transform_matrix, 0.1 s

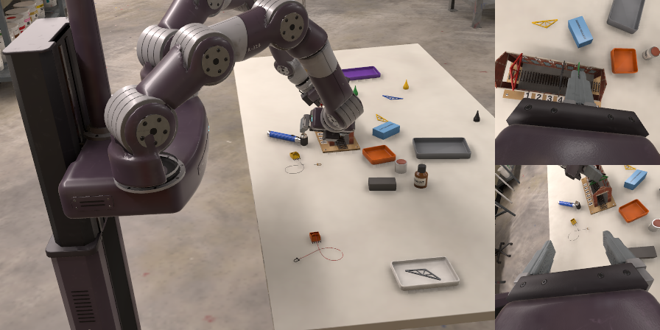R 424 221 988, -11 81 -58, 99 2 -16, 92. L 500 523 894, 65 5 -76, 7 -100 0, 2. Base. Camera 272 -1141 1660, -3 87 -49, 100 0 -6
right matrix: 0.120 0.986 -0.113 0.424 0.591 0.021 0.807 0.221 0.798 -0.164 -0.580 0.988; gripper: 0.092
left matrix: 0.760 0.067 0.647 0.500 0.049 -0.998 0.047 0.523 0.649 -0.004 -0.761 0.894; gripper: 0.002
base: 0.000 0.000 0.000

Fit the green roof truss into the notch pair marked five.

right matrix: 0.119 0.986 -0.113 0.424 0.591 0.021 0.807 0.221 0.798 -0.163 -0.580 0.988
left matrix: 0.760 0.067 0.647 0.500 0.049 -0.998 0.046 0.523 0.648 -0.004 -0.761 0.891; gripper: 0.004
